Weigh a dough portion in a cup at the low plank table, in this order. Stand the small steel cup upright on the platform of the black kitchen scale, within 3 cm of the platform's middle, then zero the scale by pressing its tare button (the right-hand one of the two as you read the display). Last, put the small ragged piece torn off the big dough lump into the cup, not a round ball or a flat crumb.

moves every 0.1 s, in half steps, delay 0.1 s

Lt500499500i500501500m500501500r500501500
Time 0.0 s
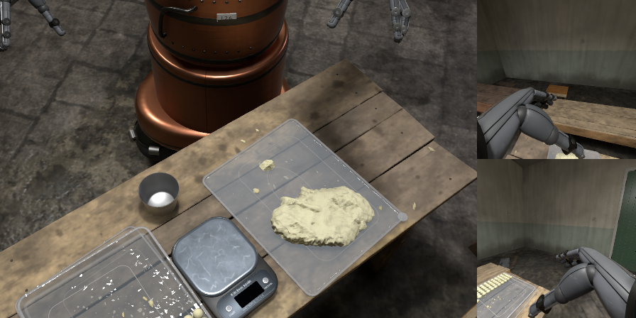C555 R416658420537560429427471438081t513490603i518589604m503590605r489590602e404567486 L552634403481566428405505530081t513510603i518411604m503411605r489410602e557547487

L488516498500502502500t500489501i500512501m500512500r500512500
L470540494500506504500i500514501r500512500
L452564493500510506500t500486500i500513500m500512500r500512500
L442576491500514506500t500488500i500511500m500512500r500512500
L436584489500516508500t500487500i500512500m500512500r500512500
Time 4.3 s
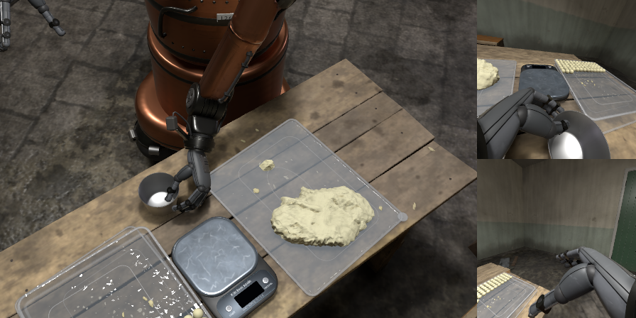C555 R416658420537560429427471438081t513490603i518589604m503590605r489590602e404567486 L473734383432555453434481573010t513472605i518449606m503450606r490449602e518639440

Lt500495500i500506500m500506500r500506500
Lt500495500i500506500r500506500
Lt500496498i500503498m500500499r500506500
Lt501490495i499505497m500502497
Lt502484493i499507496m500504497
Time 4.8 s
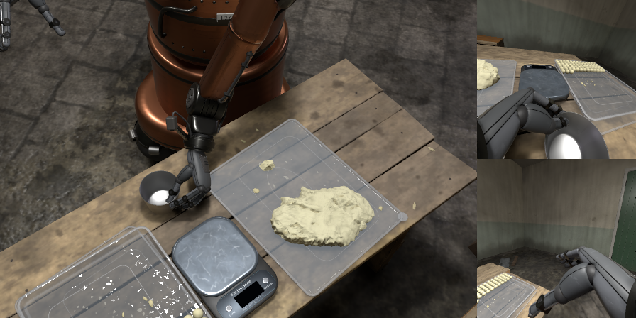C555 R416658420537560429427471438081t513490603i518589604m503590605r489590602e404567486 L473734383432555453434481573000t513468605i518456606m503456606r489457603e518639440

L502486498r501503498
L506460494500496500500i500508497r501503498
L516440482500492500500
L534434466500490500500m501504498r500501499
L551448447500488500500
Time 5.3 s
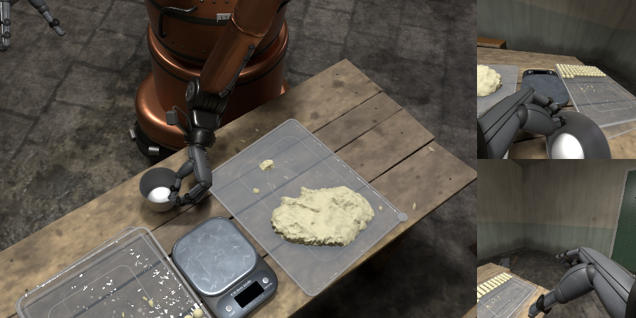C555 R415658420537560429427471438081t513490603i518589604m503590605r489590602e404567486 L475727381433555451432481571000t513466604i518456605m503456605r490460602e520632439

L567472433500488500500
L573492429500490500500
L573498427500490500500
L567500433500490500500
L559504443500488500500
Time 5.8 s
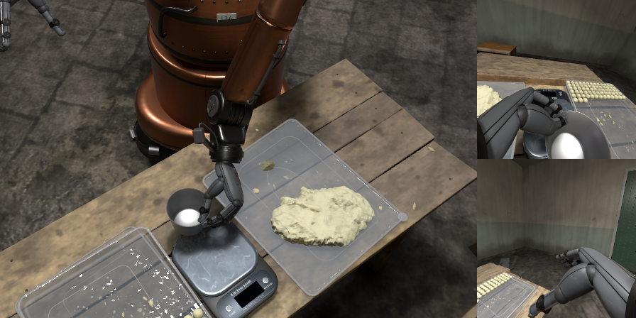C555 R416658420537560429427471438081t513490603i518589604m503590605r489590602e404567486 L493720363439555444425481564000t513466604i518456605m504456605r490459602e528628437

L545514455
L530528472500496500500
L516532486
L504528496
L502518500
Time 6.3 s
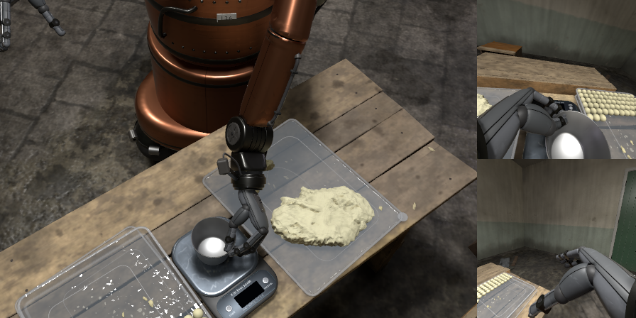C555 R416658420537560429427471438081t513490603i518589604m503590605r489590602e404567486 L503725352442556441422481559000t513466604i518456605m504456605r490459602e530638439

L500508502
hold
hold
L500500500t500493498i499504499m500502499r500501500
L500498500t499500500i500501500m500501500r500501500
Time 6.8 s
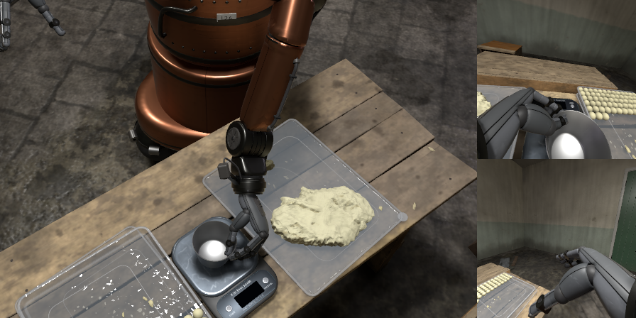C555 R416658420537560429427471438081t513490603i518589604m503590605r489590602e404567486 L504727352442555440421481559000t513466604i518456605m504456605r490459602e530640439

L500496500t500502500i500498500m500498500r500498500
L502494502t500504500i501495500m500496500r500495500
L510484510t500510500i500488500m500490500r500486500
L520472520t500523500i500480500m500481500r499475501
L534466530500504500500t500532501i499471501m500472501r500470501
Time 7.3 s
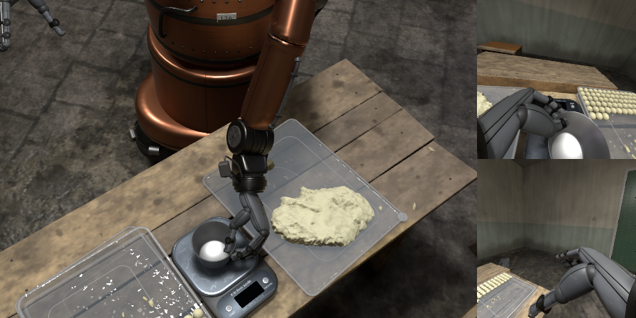C555 R415658420537560429427471438081t513490603i518589604m503590605r489590602e404567486 L505726353442556440421481559008t513472604i519451605m504451605r489454602e531638439

L546470531502508500500t500532499i499469499m500468501r500465500
L548496521508518500500r501479500
L542524507512528500500m500485499r500486499
L536532502512528498500i500495499
L530528502510520498500
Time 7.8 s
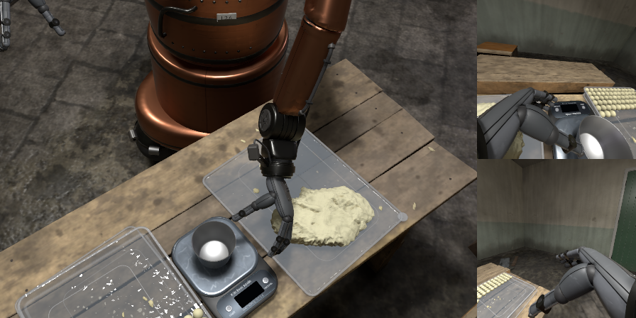C555 R415658420537560429427471438081t513490603i518589604m503590605r489590602e404567486 L515723359435558451430478568081t513509604i518414605m504414606r489413603e545630438

L516516500506512500500t500501500
L506504500502504500500
hold
hold
hold
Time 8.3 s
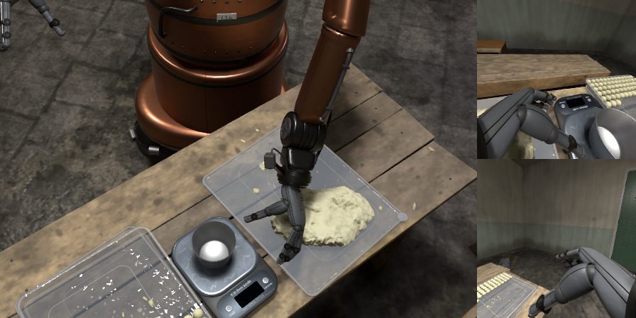C555 R416658420537560429427471438081t513490603i518589604m503590605r489590602e404567486 L519727360431561461436476573081t513511603i518411604m504410606r489410603e551634440

hold
Lt504498501i500498499
Lt528480501i501493497m500493499r500497499
Lt547454491i503480489m500484496r499488495
Lt544432474i504475483m500473489r498480490
Lt514425461i504478482m500470483r497478487
Lt489443467m500481488r497480484
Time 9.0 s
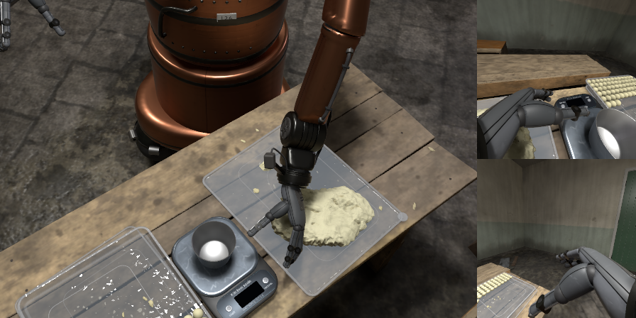C555 R416658420537560429427471438081t513490603i518589604m503590605r489590602e404567486 L519727360431561461436476573065t560471596i520393595m504394601r488399598e551634440

Lt480469482m500490492
Lt489491496i501497497m500498498
Lt494501504i501502502m500516510r500506505
Lt494508510i502513510m500564514r502542520
Lt487514513i501522515m501588483r505580501
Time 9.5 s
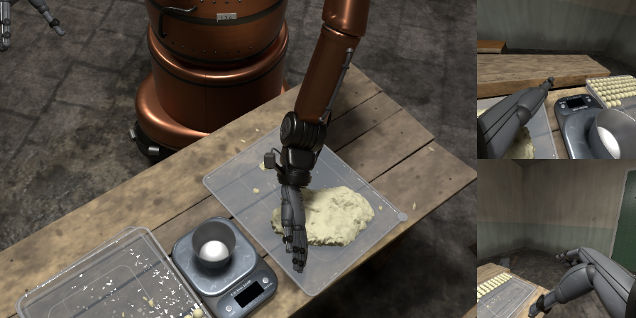C555 R416658420537560429427471438081t513490603i518589604m503590605r489590602e404567486 L519727360431561461436476573023t549416565i523383586m503378591r485381584e551634440

Lt481516511i501518511m501569454r506578461
Lt484509505i500511506m501530453r505546451
L500500500t492507503i500506503
Lt496502501m500500493r500500491
Lt499503500m500500497r500499495
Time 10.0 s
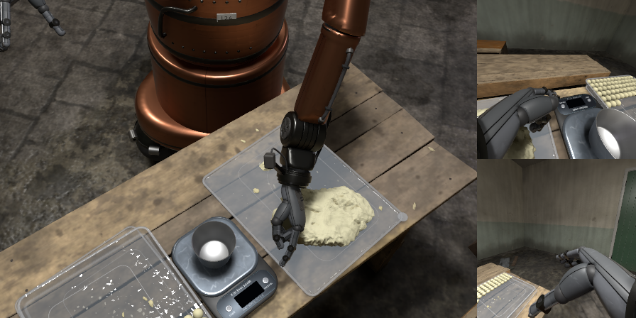C555 R416658420537560429427471438081t513490603i518589604m503590605r489590602e404567486 L519727360431561461436476573000t528432579i524406601m505466556r492469555e551634440

L492506496m500500499
L476520490t500501500
L468532486
L472534486
L480532490500498498500
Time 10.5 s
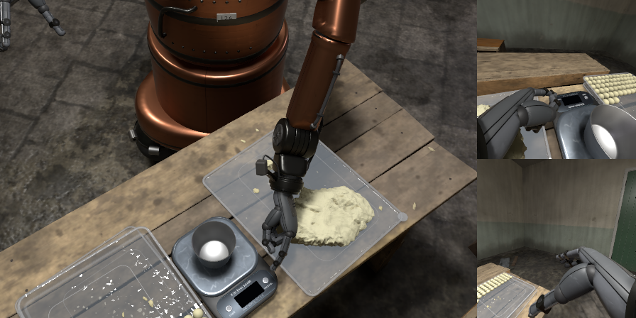C555 R415658420537560429427471438081t513490603i518589604m503590605r489590602e404567486 L515731358431561461436476573000t527434579i524408602m505466554r492468550e546639440

L490530496
L498526500500500500500
L500522502
L502514500
hold
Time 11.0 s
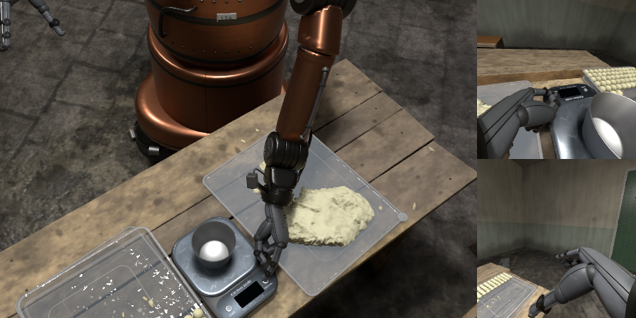C555 R416658420537560429427471438081t513490603i518589604m503590605r489590602e404567486 L512739356432562460436476573000t527434579i526408602m505466554r492468550e541650443

hold
hold
L500482504
L504460510
L512450530500498500500i497500500
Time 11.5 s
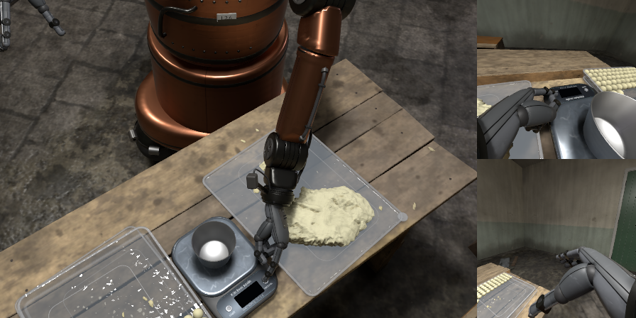C555 R415658420537560429427471438081t513490603i518589604m503590605r489590602e404567486 L513738356432562460436477573000t527434579i526408602m505466554r492468550e542648442

R500498502 L519458558496496496500i499500500e524414482
L521476580494494494500e520432490
L523494592494494494500i501500500e524460498
L523502596492494494500e522480502
L523504598492494494500
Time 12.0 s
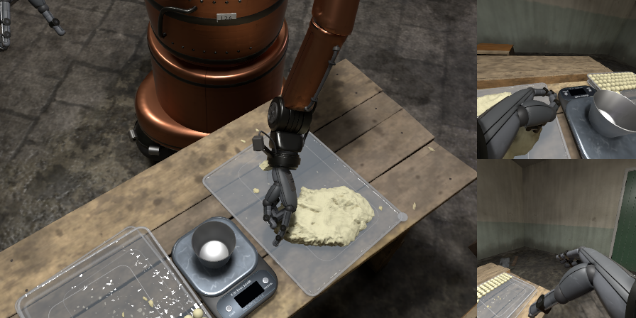C555 R415658420537560429427471438081t513490603i518589604m503590605r489590602e404567486 L518730373436563455432482571000t527434579i524408602m505466554r492468550e548630439

L521502596492494494500
L523502598492494494500
L523502596492494494500
L523504596492494494500
L521504596492494494500
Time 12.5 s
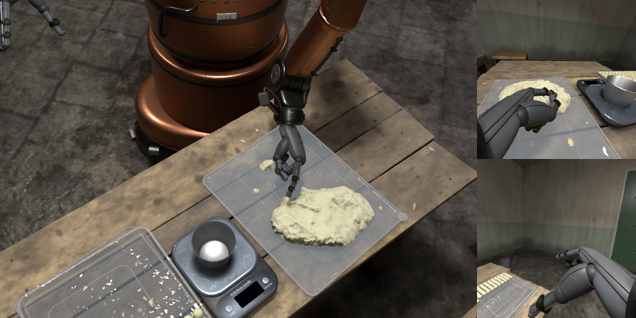C555 R416658420537560429427471438081t513490603i518589604m503590605r489590602e404567486 L525731399443562447427491568000t527434579i524408602m505466554r492468550e554630440

L521504592494494494500e506532508
L517502582494494494500
L515502564494494496500
L508502536
L502500512
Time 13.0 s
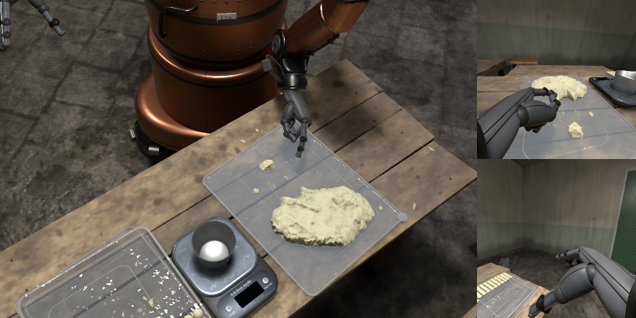C555 R415658420537560429427471438081t513490603i518589604m503590605r489590602e404567486 L530732422450562440423500564000t527434579i524408602m505466554r492468550e557639442

hold
hold
hold
Lt500506506i498500500
Lt498523519i495501501m500499503r500500501
Lt492552527i492502502m501499504r500499503
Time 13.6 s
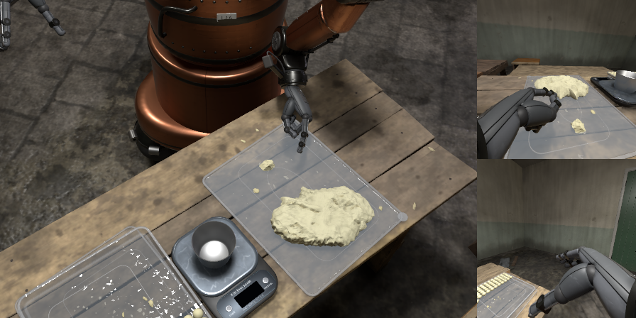C555 R416658420537560429427471438081t513490603i518589604m503590605r489590602e404567486 L531732424450562439423500563000t527437583i523408602m505466554r492468550e557640443

Lt489561519i491503501m501498507r500499504
Lt488554505i494503501m500498506r500499504
L500500500t491533497r500499503
Li499501500m500499502
hold
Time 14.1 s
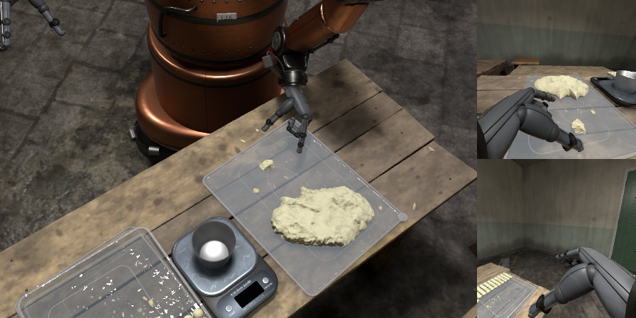C555 R416658420537560429427471438081t513490603i518589604m503590605r489590602e404567486 L531732424450562439423500563057t514507604i513411604m505464562r492467555e557640443

hold
L492516490t500486501i499517502
L484534480t500484501i499518502
L478540472t500486501i500516501
L474538470t500490500i500504500
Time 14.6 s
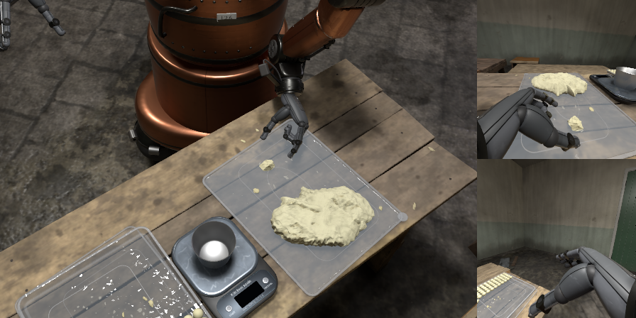C555 R415658420537560429427471438081t513490603i518589604m503590605r489590602e404567486 L528737421450562439423500563039t513497605i512427606m505464562r492467555e555643443

L476532472t500495500i500503500
L482524478500502498500t500496500i500503500
L488512488t501493499i501509499m500500498r500499499
L496502496500500500500t500498500i500503500m499500500r500499500
L500500500t499500500i500499500m500500501r500500501
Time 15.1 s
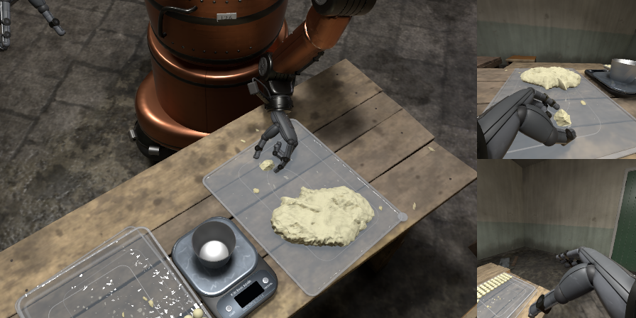C555 R416658420537560429427471438081t513490603i518589604m503590605r489590602e404567486 L523743415450562440423500564026t514488604i513435605m505464561r492466555e551648444

Lm500500501
Lt499502500i500496500
hold
Lt499502500
hold
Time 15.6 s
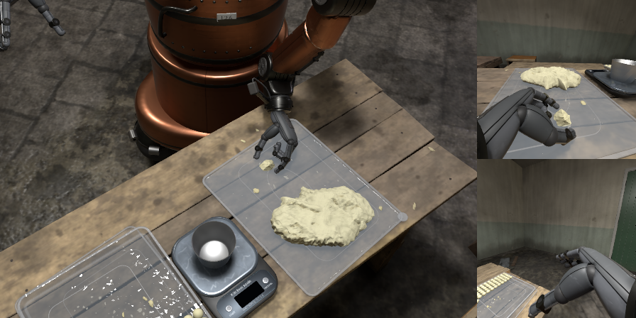C555 R415658420537560429427471438081t513490603i518589604m503590605r489590602e404567486 L523743415450562439423500564029t513489605i513431605m505464562r492466556e551648444

Lt498502500i499501500
hold
Li500501500
Lt499496500i500505500
hold
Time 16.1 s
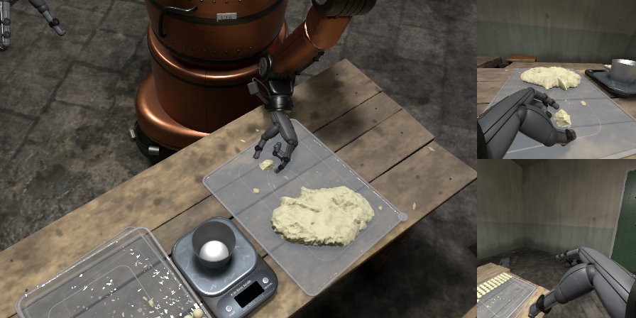C555 R415658420537560429427471438081t513490603i518589604m503590605r489590602e404567486 L523743415450562439423500564030t513490605i513432605m505464562r492466556e551648444

Lt500495500i500505500
Lt499495500i500505500
Li500505500
Lt499495500i500505500
Lt499495500i500505500
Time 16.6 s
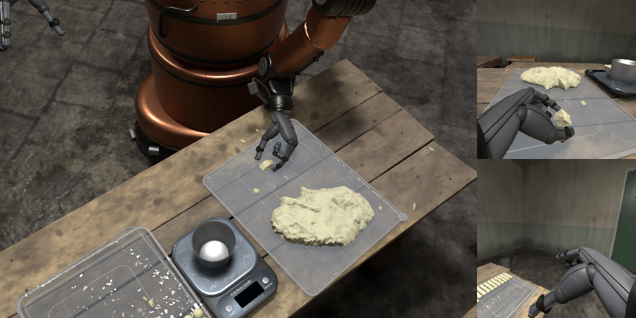C555 R415658420537560429427471438081t513490603i518589604m503590605r489590602e404567486 L523743415450562439423500564021t513484605i513439605m505464562r492466556e551648444

Lt499495500i500505500
Lt499494500i500505500
Lt499494500i500506500
Lt499494500i500506500
Lt499494500i500506500
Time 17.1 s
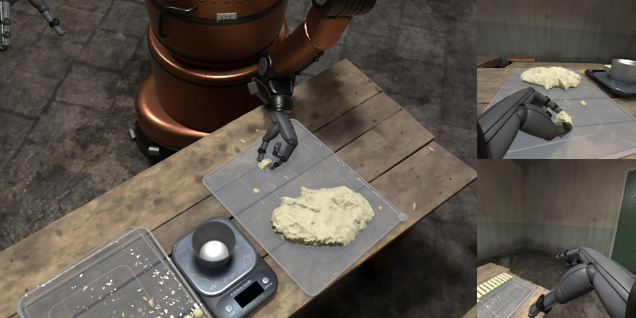C555 R415658420537560429427471438081t513490603i518589604m503590605r489590602e404567486 L523743415450562439423500564010t514477605i513446606m505464562r492466556e551648444

Lt499493499i500507499
Lt499492499i501507499
Lt499493499i501507499
Lt499493500i501506500
Lt499493499i501506499
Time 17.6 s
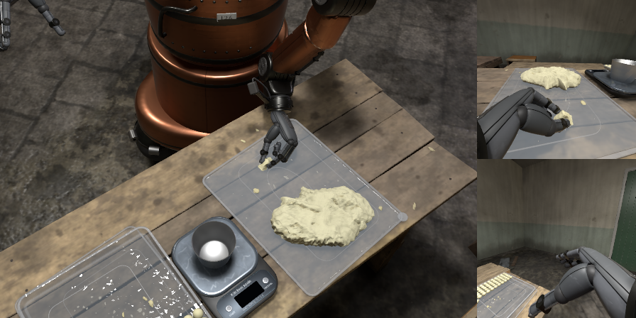C555 R415658420537560429427471438081t513490603i518589604m503590605r489590602e404567486 L523743415450562439423500564000t514471605i514452606m505464562r492466556e551648444

Lt499492499i501507498
Lt499491499i501508498
Lt499493498i501505499r500500499
Lt499489496i501509497m500500498r500500498
Lt499489496i501510497m500500497r500500497
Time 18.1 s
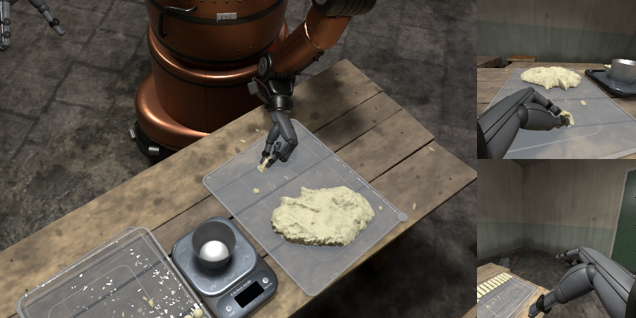C555 R415658420537560429427471438081t513490603i518589604m503590605r489590602e404567486 L523743415450562439423500564000t514468606i514455606m505464562r492466555e551648444

L498492498
L496472490m500500497r500500498
L492456480502502498500t499491498i501507498r500500498
L486454468504508492500m500500498
L479458456508514484500r499499499
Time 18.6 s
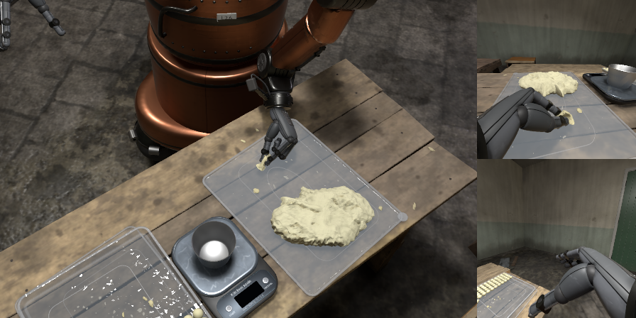C555 R416658420537560429427471438081t513490603i518589604m503590605r489590602e404567486 L522737412450563441424501565000t513467606i514456606m505463558r492466552e551643442

L473460442514518478500
L469462436516520476500t500492497
L467462432514520474500
L467462430514520474500
L467462432516522474500
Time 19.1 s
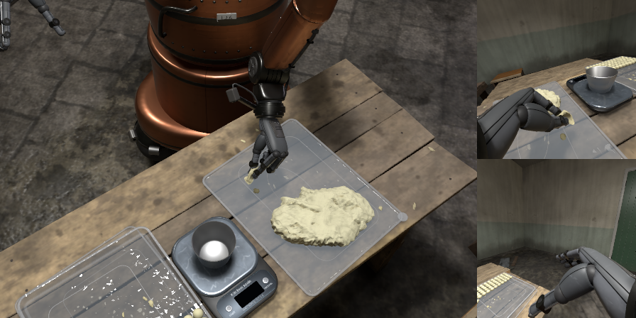C555 R416658420537560429427471438081t513490603i518589604m503590605r489590602e404567486 L514727396457580458437507578000t513467606i514456606m505464557r491465551e542624437

L467462432516522474500
L467462432516520474500
L465462432516520474500
L467464434516522474500
L469466438516522474500
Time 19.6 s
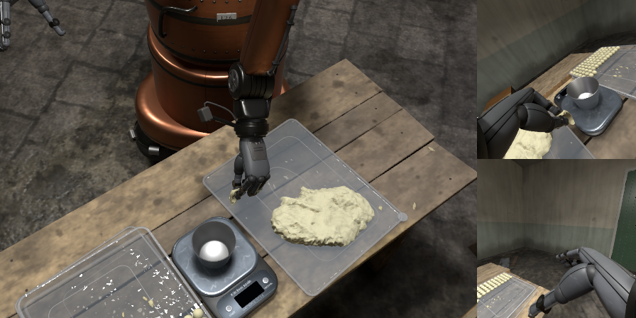C555 R415658420537560429427471438081t513490603i518589604m503590605r489590602e404567486 L505717378472593478456508590000t513467605i514456606m505464557r491465551e527609437

L471474448516520474500
L475484454514520474500
L477496454512516478500i501508497
L475498450510514484500
L469504454508514486500e421596539
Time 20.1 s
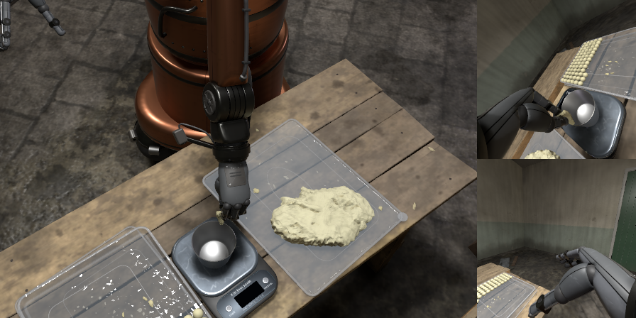C555 R416658420537560429427471438081t513490603i518589604m503590605r489590602e404567486 L499713364491599495475503597000t513467605i514456606m505464557r491465551e502611443

L476518464508512484500e466600522
L486522478506508488500e496576510
L496512492502504494500e502536502
hold
L502500500
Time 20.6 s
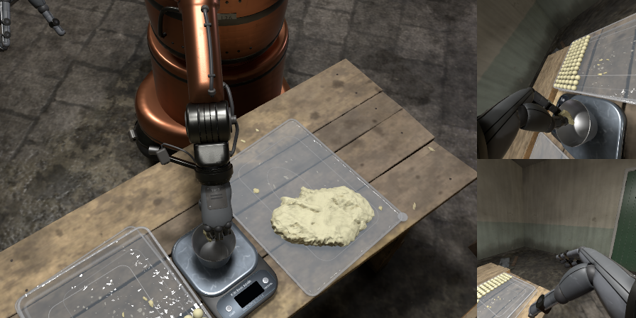C555 R415658420537560429427471438081t513490603i518589604m503590605r489590602e404567486 L494716358500600500483500599000t513466605i514455606m505464557r491465551e492631449

hold
L502510498
L502526498
L500540498
L500546498
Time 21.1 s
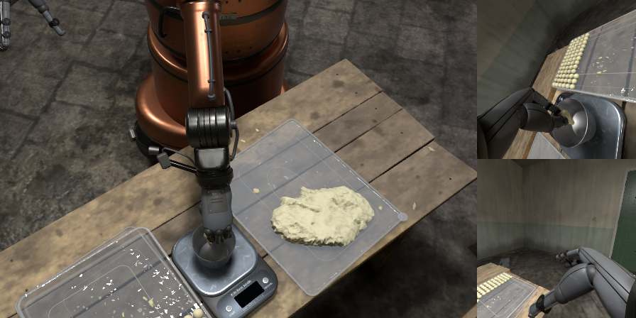C555 R415658420537560429427471438081t513490603i518589604m503590605r489590602e404567486 L495720357500600500482500598000t513466605i514455606m505464557r491465551e494635449

L500546500
L500538502
L498526502
hold
hold
